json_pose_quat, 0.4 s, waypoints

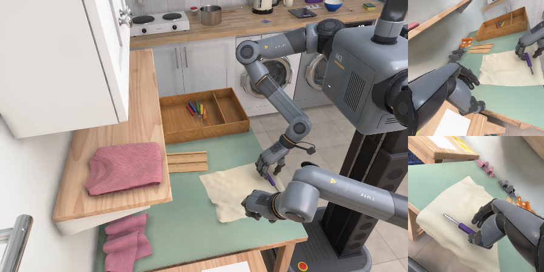R 338 3 856, 0 0 -100, 99 14 0, 24, tips 17 27 123, 25 67 125, 6 67 125, -14 68 121. L 464 254 981, -14 -11 -98, -67 75 1, 40, tips 17 -19 123, 26 -75 125, 6 -75 125, -13 -40 67. Base. Camera 681 720 1699, -9 -76 -64, -99 16 -5
{"right": {"position": [0.338, 0.003, 0.856], "rotation": [0.001, 0.655, 0.755, 0.001], "gripper": 0.024, "thumb": [0.017, 0.027, 0.123], "index": [0.025, 0.067, 0.125], "middle": [0.006, 0.067, 0.125], "ring": [-0.014, 0.068, 0.121]}, "left": {"position": [0.464, 0.254, 0.981], "rotation": [0.084, 0.355, -0.931, 0.028], "gripper": 0.040, "thumb": [0.017, -0.019, 0.123], "index": [0.026, -0.075, 0.125], "middle": [0.006, -0.075, 0.125], "ring": [-0.013, -0.040, 0.067]}, "base": [0.000, 0.000, 0.000]}

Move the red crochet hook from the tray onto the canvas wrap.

{"right": {"position": [0.348, -0.018, 0.895], "rotation": [0.002, 0.656, 0.755, 0.002], "gripper": 0.025, "thumb": [0.017, 0.026, 0.123], "middle": [0.006, 0.068, 0.125], "ring": [-0.015, 0.067, 0.121]}, "left": {"rotation": [0.084, 0.355, -0.930, 0.029], "thumb": [0.017, -0.018, 0.123], "ring": [-0.013, -0.041, 0.066]}}
